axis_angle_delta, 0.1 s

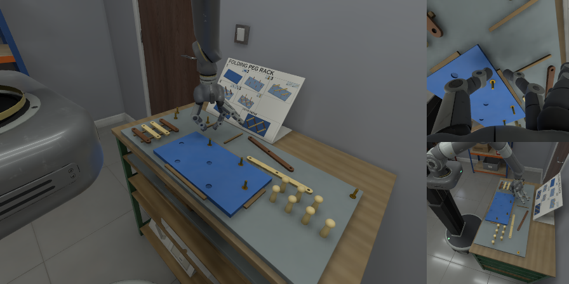R 653 111 89, 5 -6 -100, 75 -66 8, 22, tips 0 -24 176, 30 124 157, 0 21 178, -30 125 157. Base. Camera 67 -306 493, 69 46 -56, 59 -80 6

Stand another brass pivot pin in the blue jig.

position: 3.9 3.2 0.0; rotation: -0.02 -0.07 -1.00 3.0; gripper: 2.2; thumb: 0.0 0.0 0.0; index: 0.0 0.0 0.0; middle: 0.0 0.0 0.0; ring: 0.0 0.0 0.0
base: 0.0 0.0 0.0
